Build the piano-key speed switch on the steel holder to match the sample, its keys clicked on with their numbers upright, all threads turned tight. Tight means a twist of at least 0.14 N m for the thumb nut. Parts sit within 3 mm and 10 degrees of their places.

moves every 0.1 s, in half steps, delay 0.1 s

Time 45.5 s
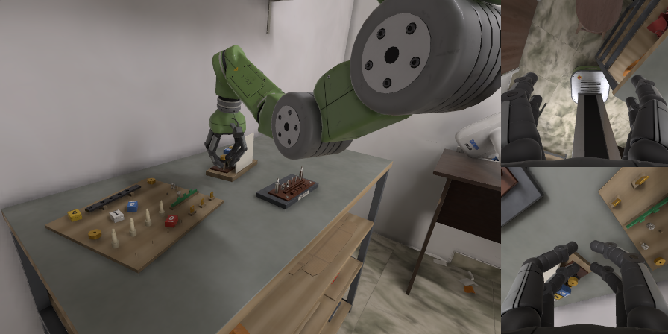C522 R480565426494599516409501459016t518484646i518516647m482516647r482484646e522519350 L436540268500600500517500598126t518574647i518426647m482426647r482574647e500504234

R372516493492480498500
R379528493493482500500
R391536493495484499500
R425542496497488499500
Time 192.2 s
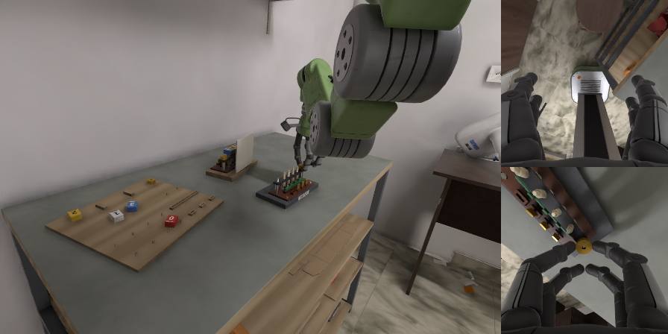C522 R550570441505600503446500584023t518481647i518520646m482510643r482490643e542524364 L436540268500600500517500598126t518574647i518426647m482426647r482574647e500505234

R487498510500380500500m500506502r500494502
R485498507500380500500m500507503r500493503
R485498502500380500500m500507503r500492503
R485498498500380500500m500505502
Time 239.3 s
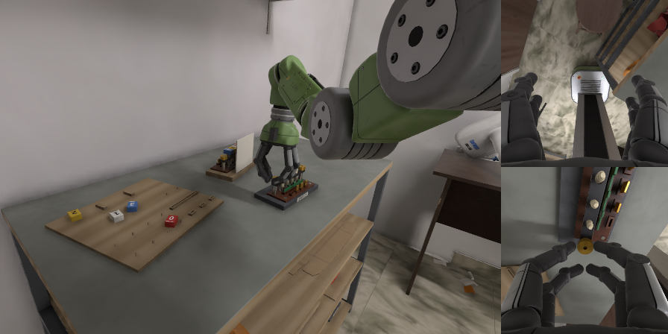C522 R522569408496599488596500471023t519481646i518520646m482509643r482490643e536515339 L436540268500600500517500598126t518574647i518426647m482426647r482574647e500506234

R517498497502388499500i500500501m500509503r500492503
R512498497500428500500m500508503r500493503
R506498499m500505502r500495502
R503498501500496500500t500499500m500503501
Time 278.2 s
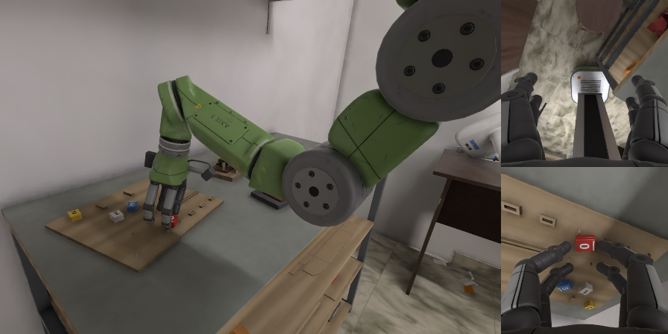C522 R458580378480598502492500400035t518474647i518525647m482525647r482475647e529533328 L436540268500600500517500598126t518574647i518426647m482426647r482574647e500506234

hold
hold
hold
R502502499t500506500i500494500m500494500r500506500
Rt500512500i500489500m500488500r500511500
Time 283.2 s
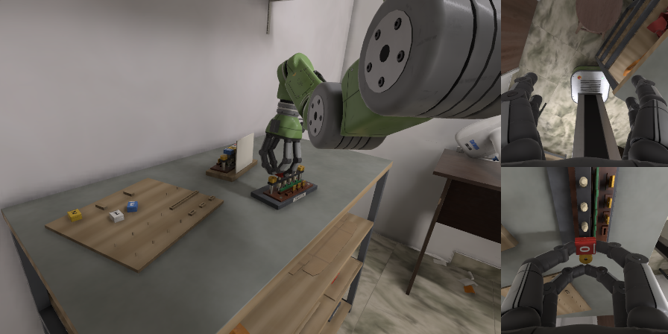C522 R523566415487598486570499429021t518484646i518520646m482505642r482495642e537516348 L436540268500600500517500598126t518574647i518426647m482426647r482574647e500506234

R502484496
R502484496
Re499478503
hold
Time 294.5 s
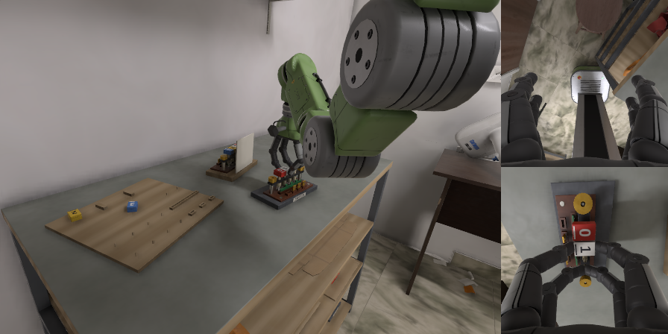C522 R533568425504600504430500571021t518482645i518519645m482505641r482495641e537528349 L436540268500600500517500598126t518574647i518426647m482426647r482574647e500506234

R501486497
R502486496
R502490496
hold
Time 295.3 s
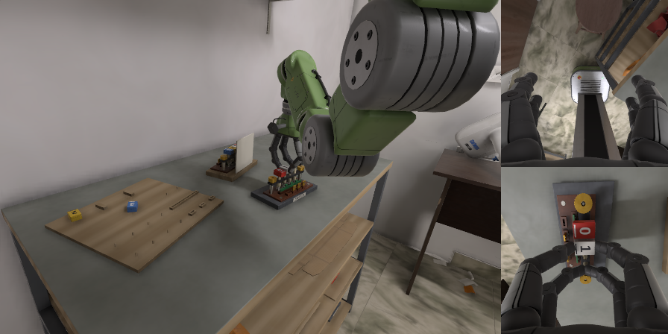C522 R533566425504600504430500571021t518482645i518519646m482505641r482495641e537528349 L436540268500600500517500598126t518574647i518426647m482426647r482574647e500506234

R502504496t500499500i500501500m500501500r500499500
R502504496t500499500i500501500m500501500r500499500
Rt500499500i500501500m500501500r500499500
Rt500498500i500502500m500502500r500498500
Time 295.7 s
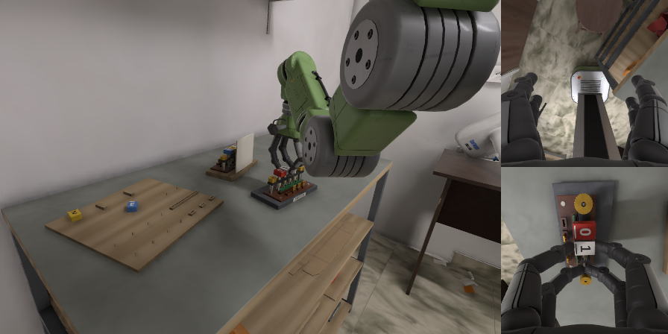C522 R533567425504600504430500571027t518479646i518522646m482508642r482493642e537528349 L436540268500600500517500598126t518574647i518426647m482426647r482574647e500506234

Rt500494500i500505500m500511502r500489502
R501494497m500514503r500486503
R491476496500494500500t500497500i500502500m500514503r500486503
R474460495500482500500t500500501m500509503r500491503
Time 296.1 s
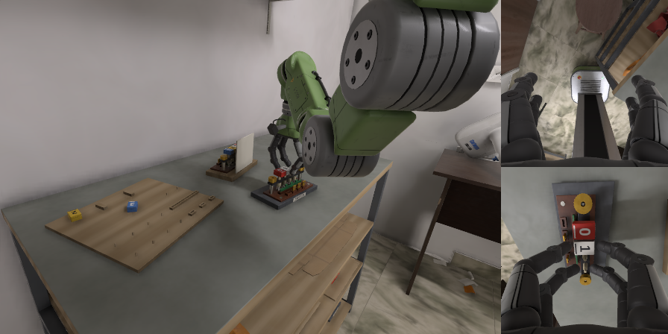C522 R532564424504600504428500569036t518474646i518526646m482521645r482479645e537528349 L436540268500600500517500598126t518574647i518426647m482426647r482574647e500506234

R433456494500454500500m500505502r500494502
R395464489500430500500m500503501
R370474482502418499500
R367482477502416499500
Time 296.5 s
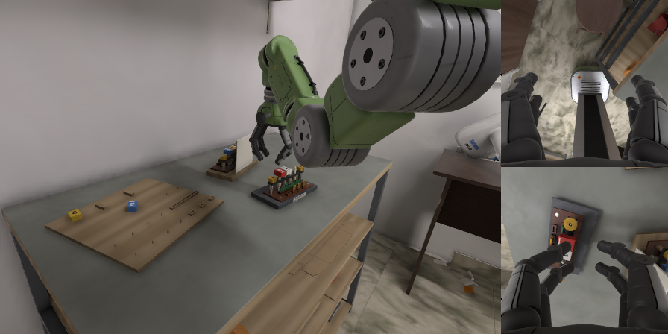C522 R513558423503600506406501534035t518475647i518526646m482525646r482475646e531524350 L436540268500600500517500598126t518574647i518426647m482426647r482574647e500506234

R366488471501416502500
R368490467501416502500
R370494462499418503500
R370496459501418502500
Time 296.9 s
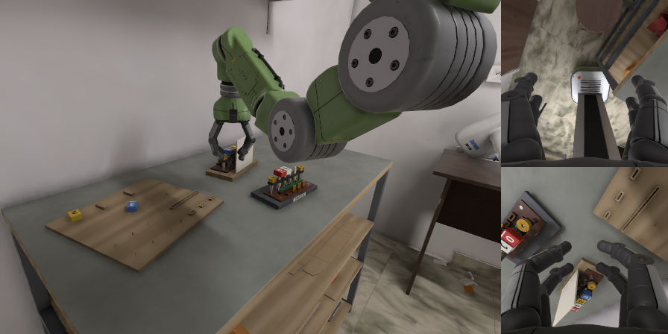C522 R485556417500600507403501475035t518475647i518526646m482525646r482475646e522521350 L436540268500600500517500598126t518574647i518426647m482426647r482574647e500506234

R372500454501416502500
R372500451500416504500
R375502447500416504500
R375504444500416504500
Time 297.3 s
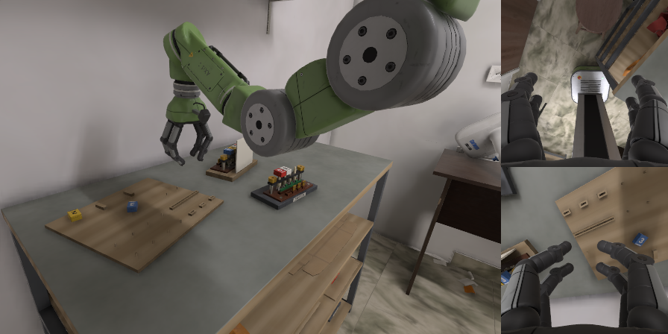C522 R455557406495600505440501420035t518475647i518526646m482525646r482475646e511519350 L436540268500600500517500598126t518574647i518426647m482426647r482574647e500506234

R381508441499416503500
R384510439500414504500
R387514437500412504500
R391516435500412504500
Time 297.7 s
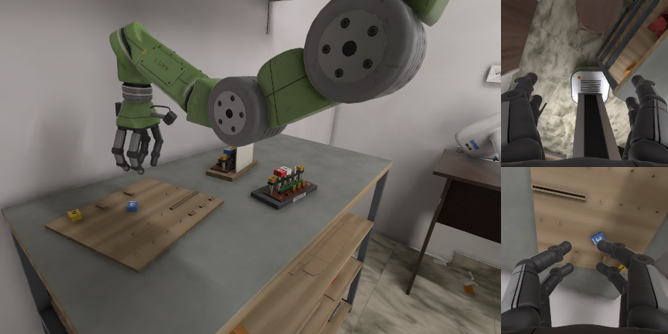C522 R431560393492600500498500400035t518475647i518526646m482525646r482475646e499515349 L436540268500600500517500598126t518574647i518426647m482426647r482574647e500506234

R395522435500414504500
R401530436500416504500
R409542438499418503500
R419550444499424503500
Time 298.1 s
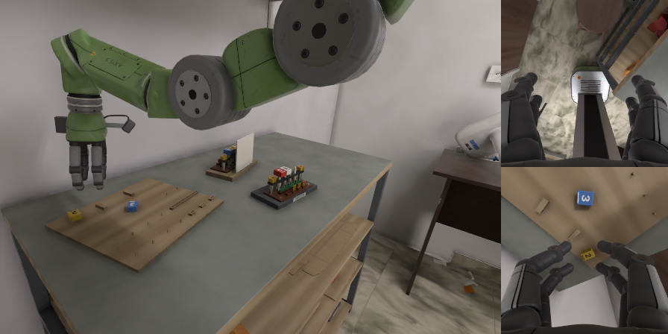C522 R411568380494600495555499416035t518475647i518526646m482525646r482475646e486508348 L436540268500600500517500598126t518574647i518426647m482426647r482574647e500506234

R446554460498446504500
R473548479499470505500
R493530492500490504500
hold
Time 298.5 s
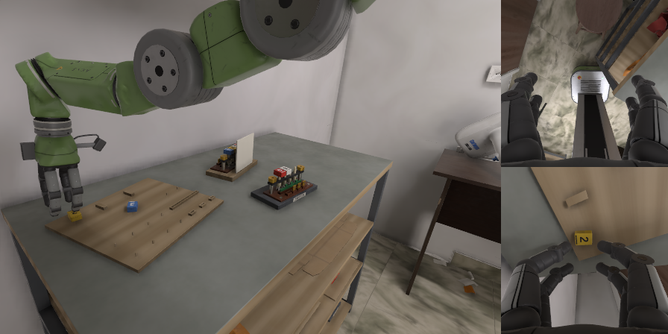C522 R405576376494600493571499429035t518475647i518526646m482525646r482475646e479503348 L436541268500600500517500598126t518574647i518426647m482426647r482574647e500506234

hold
hold
hold
hold
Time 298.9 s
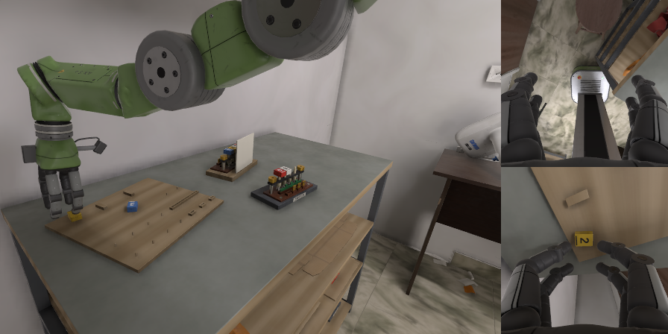C522 R405576376493600493570500429035t518475647i518526646m482525646r482475646e479504348 L436540268500600500517500598126t518574647i518426647m482426647r482574647e500506234

hold
R503498501
hold
hold
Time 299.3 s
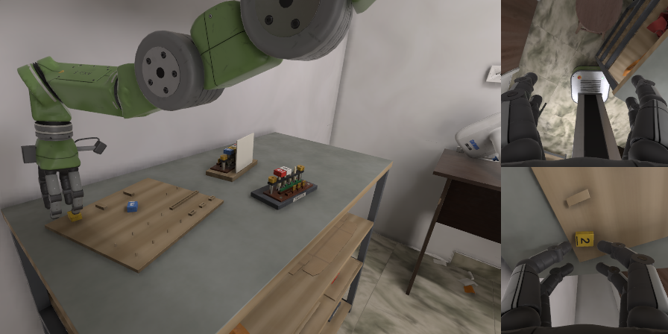C522 R405576376493600493570500429035t518475647i518526646m482525646r482475646e479504348 L436540268500600500517500598126t518574647i518426647m482426647r482574647e500506234

hold
R502508496
R502518496
R503520498
R503514498
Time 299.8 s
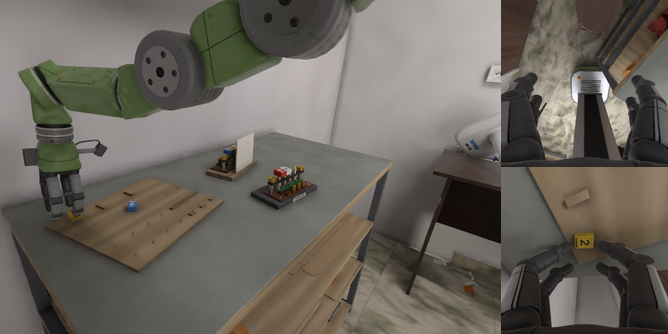C522 R405579376493600493570500429035t518475647i518526646m482525646r482475646e478503348 L436540268500600500517500598126t518574647i518426647m482426647r482574647e500506234

R503508498
R502502499
hold
hold
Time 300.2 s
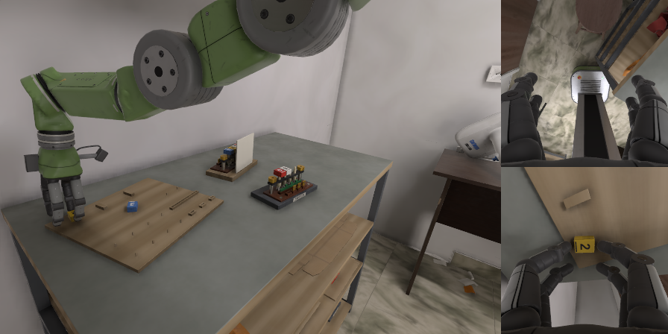C522 R405581376493600493570500429035t518475647i518526646m482525646r482475646e478503348 L436540268500600500517500598126t518574647i518426647m482426647r482574647e500506234

hold
hold
hold
R504498495
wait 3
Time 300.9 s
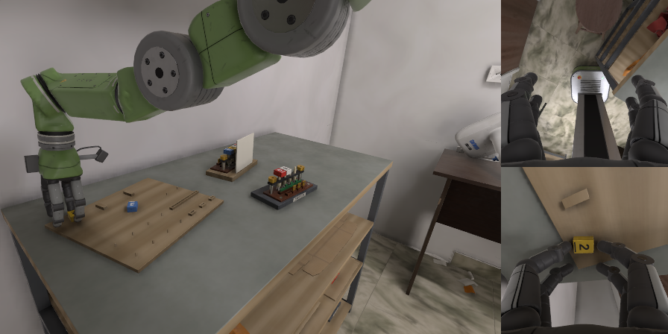C522 R405581376493600493570500429035t518475647i518526646m482525646r482475646e478504348 L436540268500600500517500598126t518574647i518426647m482426647r482574647e500506234

Rt500506500i500495500m500495500r500505500
R503500498t500511500i500489500m500489500r500511500
Rt500503500i500497500m500498500r500502500
Rt500509497i500487496m500487496r500513496
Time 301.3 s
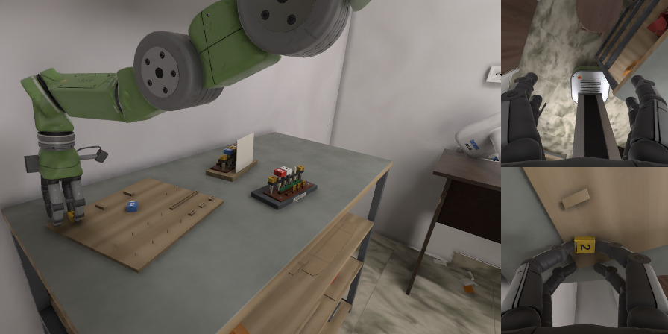C522 R405581376493600493570500429026t518480647i518522647m482519646r482481646e478504348 L436540268500600500517500598126t518574647i518426647m482426647r482574647e500506234

Rt500520490i500471486m500473486r500527486
R502494499t500531482i500457474m500460475r500540475
R505472501500504500500t500531482i500457474
R515448510500514500500t500532483i500455473m500472482r500528482
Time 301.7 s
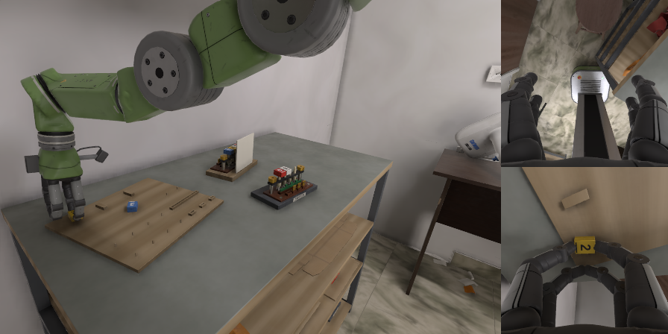C522 R405579376493600493570500428021t518483645i518520646m482505640r482495640e479504348 L436540268500600500517500598126t518574647i518426647m482426647r482574647e500506234

R541434529500538500500
R569432552500564500500i500455472
R589444566500580500500
R596458570499584498500
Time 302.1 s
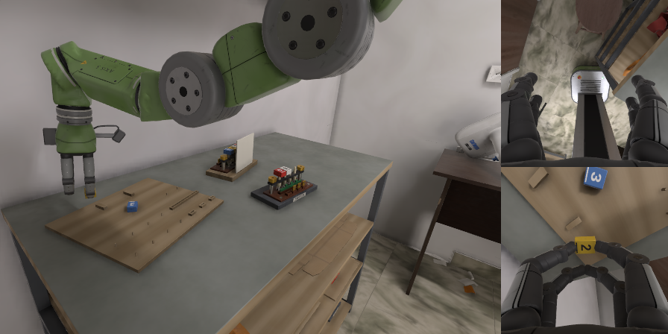C522 R419566387489599498530501405021t518483645i518520646m482505641r482495641e490511349 L436540268500600500517500598126t518574647i518426647m482426647r482574647e500506234

R603470571499586498500
R606476572499586498500
R614482569499586498500
R620484568499586498500
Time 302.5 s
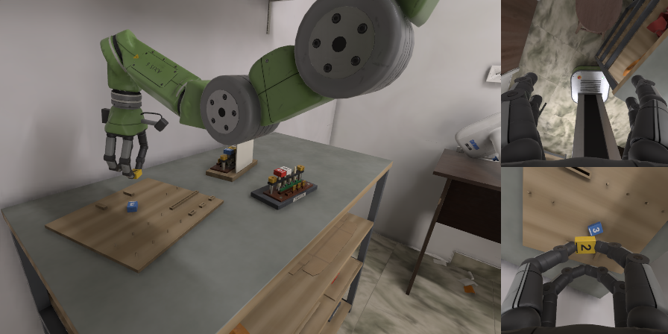C522 R438561401489599503477500403021t518483645i518520646m482505641r482495641e503517351 L436540268500600500517500598126t518574647i518426647m482426647r482574647e500506234

R628486565499588498500
R631486563499586498500
R637490560499586498500
R639492556499586498500
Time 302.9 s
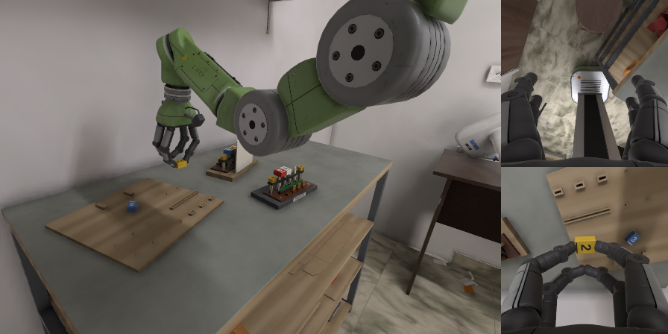C522 R464559414492599508426499433021t518483645i518520646m482505641r482495641e515521351 L436540268500600500517500598126t518574647i518426647m482426647r482574647e500506234

R642494550501586497500
R645496543500584496500
R647498538499584498500
R646498533499584498500
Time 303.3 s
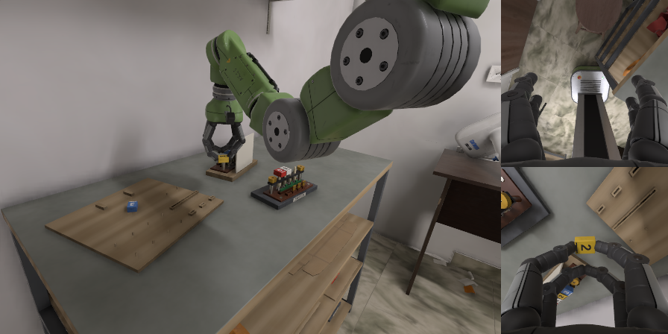C522 R497558425498599510400499494021t518483645i518520646m482505641r482495641e525523352 L436540268500600500517500598126t518574647i518426647m482426647r482574647e500506234

R649500527499586498500
R647502519499586498500
R641508513499584498500
R628510507501578497500
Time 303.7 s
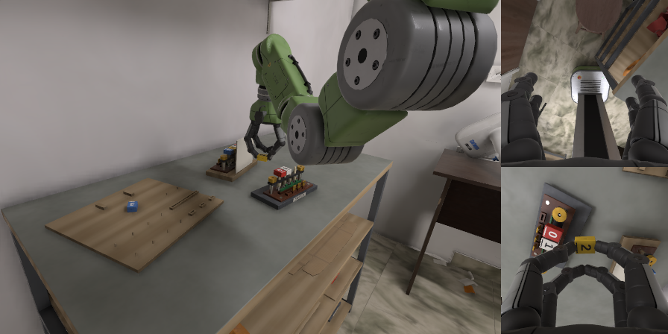C522 R523559428503600509411499545021t518483645i518520646m482505641r482495641e534525352 L436540268500600500517500598126t518574647i518426647m482426647r482574647e500506234

R599514501501560497500
R564514499501540497500
R532510499499520498500
R512504497499508498500
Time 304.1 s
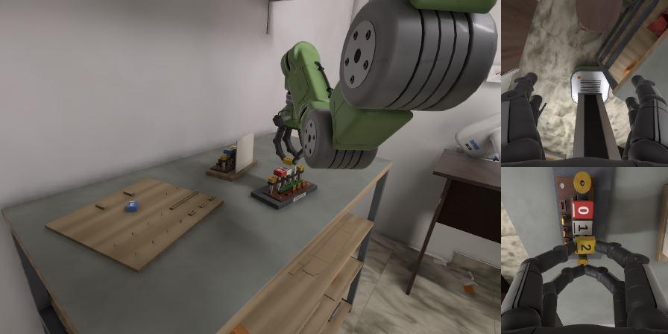C522 R538562429507600507429500571021t518483645i518520646m482505641r482495641e538526352 L436540268500600500517500598126t518574647i518426647m482426647r482574647e500506234

R503498498
hold
hold
hold
R503506498503500501500
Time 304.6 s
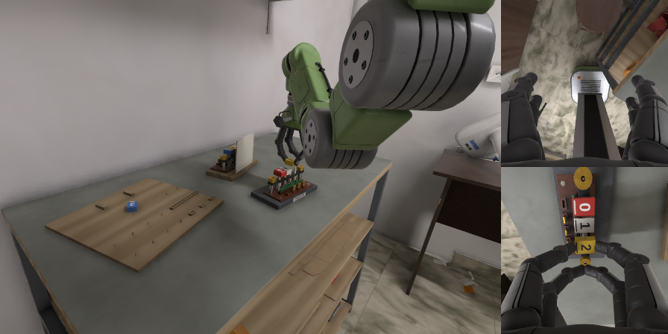C522 R538562429507599507430500571021t518483645i518520646m482505641r482495641e538526352 L436540268500600500517500598126t518574647i518426647m482426647r482574647e500506234

R503514498
R502514496
R501508497
R501508497
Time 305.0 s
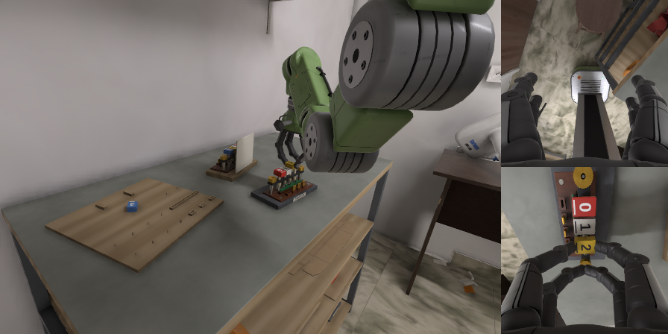C522 R538564429507599508430499571021t518483645i518520646m482505641r482495641e538527351 L436540268500600500517500598126t518574647i518426647m482426647r482574647e500506234

R502508499
hold
hold
hold
R502506496
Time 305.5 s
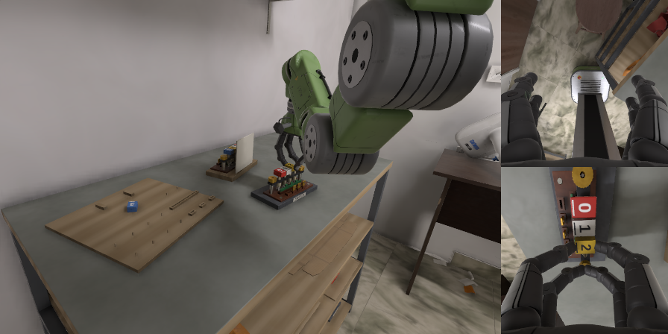C522 R538566429507599508430499571021t518483645i518520646m482505641r482495641e538528351 L436540268500600500517500598126t518574647i518426647m482426647r482574647e500506234

R502514496
R501516497
R501516497t500530484i500454471m500472481r500528481
R502518496
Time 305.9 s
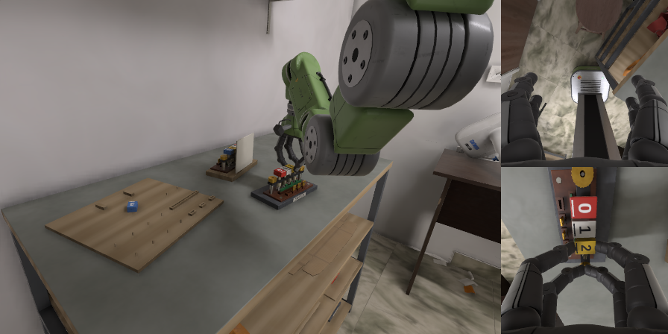C522 R538567429507599509430499571021t518483645i518520645m482505641r482495641e538528351 L436540267500600500517500598126t518574647i518426647m482426647r482574647e500506234

R502518496
hold
hold
R501510497
R501502497
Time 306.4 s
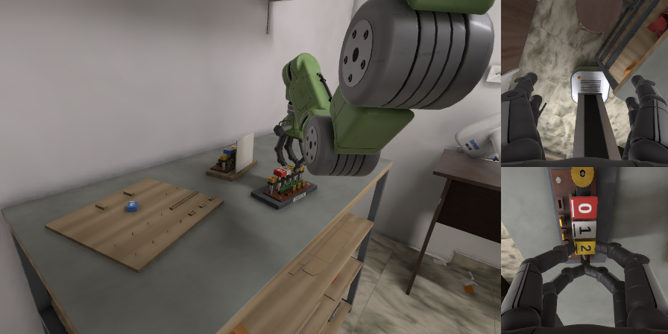C522 R538567429506599508430499571021t518483645i518520645m482505641r482495641e538528351 L436540267500600500517500598126t518574647i518426647m482426647r482574647e500506234

R501496497
R502488496
R502484496
R502484496
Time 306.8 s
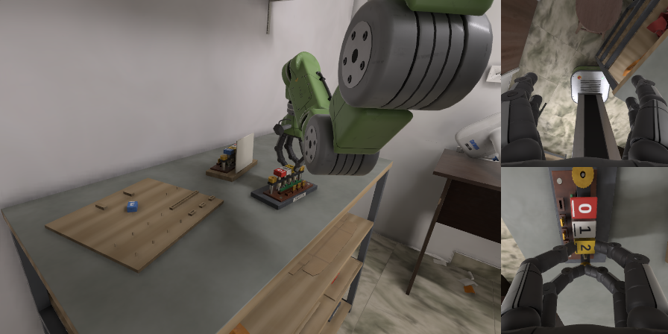C522 R538566429507599508430499571021t518483645i518520645m482505641r482495641e538528351 L436540268500600500517500598126t518574647i518426647m482426647r482574647e500506234

R502490496
hold
hold
R501498497t500517493i500474489m500485492r500515492
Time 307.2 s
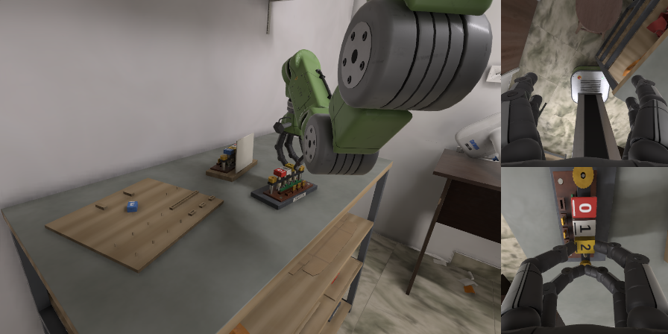C522 R538565429507599508430499571021t518483646i518520646m482505641r482495641e538528351 L436540268500600500517500598126t518574647i518426647m482426647r482574647e500506234

R501504497t500501500i500499500m500499500r500501500
R501504497t500499500i500501500m500501500r500499500
Rt500499500i500501500m500501500r500499500
Rt500498499i500501499m500501499r500499499
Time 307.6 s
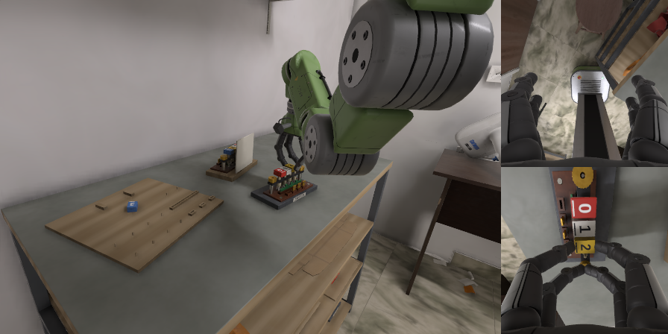C522 R538566429507599508430499571026t518480646i518522646m482507642r482493642e538528351 L436540268500600500517500598126t518574647i518426647m482426647r482574647e500506234

Rt500498500i500501500m500502500r500498500
Rt500494500i500505500m500511502r500489502
R501494497m500514504r500486504
R492476498500492500500t500497500i500503500m500514504r500486504
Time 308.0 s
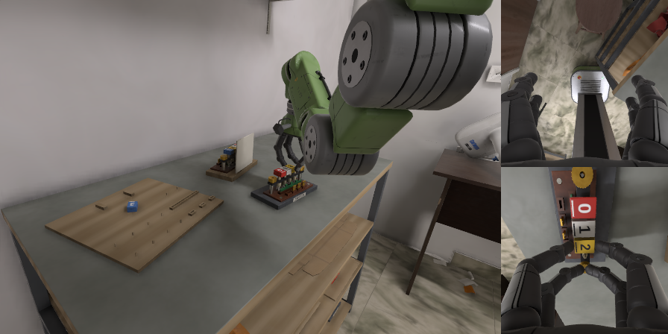C522 R538566429507599508430499571035t518475646i518526646m482515643r482485643e538528351 L436540268500600500517500598126t518574647i518426647m482426647r482574647e500506234

R473456498500480500500i500500501m500509503r500491503
R429452498502454499500m500505502r500495502
R390462496502428499500m500503501r500497501
R367474489502414499500i500499500
